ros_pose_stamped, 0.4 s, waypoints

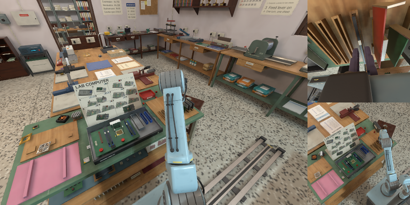R 527 -359 58, 0 0 -100, -1 -100 0, 13. Base. Camera 13 139 666, 67 -41 -62, -52 -85 0
pose: {position: {x: 0.5269, y: -0.3594, z: 0.0576}, orientation: {x: 1.000, y: -0.007, z: -0.002, w: 0.000}}
gripper: {position: 0.0130}
base: {forward: 0.0000, left: 0.0000, turn_left: 0.000}

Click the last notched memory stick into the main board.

pose: {position: {x: 0.5261, y: -0.3612, z: 0.0419}, orientation: {x: 1.000, y: -0.007, z: -0.002, w: 0.000}}
base: {forward: 0.0000, left: 0.0001, turn_left: 0.000}
